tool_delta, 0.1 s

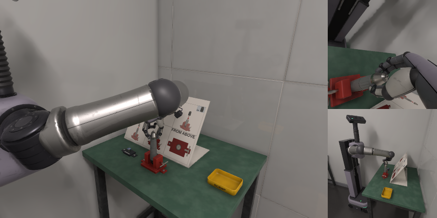R -39 363 720, -1 100 0, -100 -1 2, 23, tips 13 21 104, 20 56 105, 5 56 105, -9 34 55. Camera 509, 0 32 95, 100 -1 0

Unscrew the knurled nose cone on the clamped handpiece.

R498501500501501459493t500502500i500495500m500495500r500500501
